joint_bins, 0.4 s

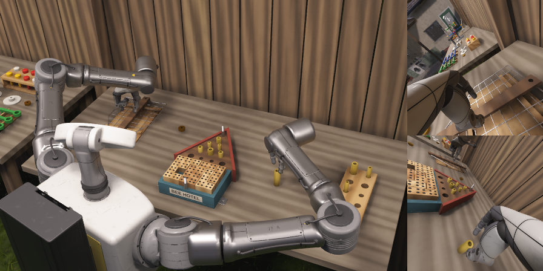R joints 73 70 -59 116 91 -58 9, 632 -190 90, 0 0 -100, 59 81 0, 20, tips 14 25 134, 17 75 136, 7 47 80, -11 43 71. L joints 94 74 -97 101 86 -107 150, 614 483 70, 0 0 -100, 33 -94 0, 25, tips 14 -22 134, 17 -79 136, 6 -47 80, -11 -44 71. Torso joints 577. Base. Camera -511 -834 1188, 62 51 -60, 61 -79 -4

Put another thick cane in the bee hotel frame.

121 126 125 128 120 134 127 26 129 133 128 128 121 129 128 128 128 128 128 128 128 128 128 128 128 128 128 63 128 128 128 128 128 128 128 128 128 128 128 128 128 128 128 128
